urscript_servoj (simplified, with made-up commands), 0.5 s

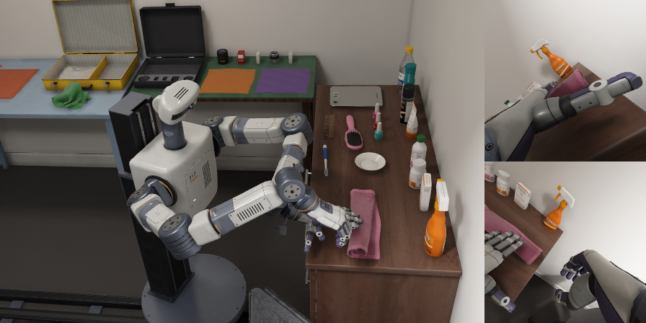R joints 115 33 -87 67 -86 77 -165, 673 -181 169, 0 0 -100, 93 37 0, 28, tips 15 25 124, 21 68 125, 4 68 125, -12 69 121, -28 71 109. L joints 105 4 -102 90 47 -99 103, 620 -25 4, 35 20 -91, -86 -31 -40, 96, tips 123 -5 34, 26 -144 96, 5 -153 102, -18 -145 97, -38 -123 85. Torso joints 459. Base. Camera 1038 -1205 1240, -42 69 -60, 88 46 -8
right: servoj([2.0034, 0.5843, -1.5188, 1.1747, -1.4938, 1.3489, -2.8883])
right: rq_move(180)
right: set_thumb([0.015, 0.025, 0.124])
right: set_index([0.021, 0.068, 0.125])
right: set_middle([0.004, 0.068, 0.125])
right: set_ring([-0.012, 0.069, 0.121])
right: set_little([-0.028, 0.071, 0.109])
left: servoj([1.8308, 0.0668, -1.7766, 1.5742, 0.8234, -1.7340, 1.8040])
left: rq_move(0)
left: set_thumb([0.123, -0.005, 0.034])
left: set_index([0.026, -0.144, 0.096])
left: set_middle([0.005, -0.153, 0.102])
left: set_ring([-0.018, -0.145, 0.097])
left: set_little([-0.038, -0.123, 0.085])
set_torso([0.459])
set_base([0.000, 0.000, 0.0000])

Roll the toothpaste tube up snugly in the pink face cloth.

right: servoj([2.0035, 0.5846, -1.5189, 1.1759, -1.4943, 1.3483, -2.8876])
right: set_ring([-0.012, 0.069, 0.122])
left: servoj([1.8307, 0.0618, -1.7705, 1.5841, 0.8317, -1.7486, 1.8089])
left: set_thumb([0.123, -0.004, 0.033])
left: set_index([0.026, -0.143, 0.097])
left: set_little([-0.038, -0.124, 0.084])
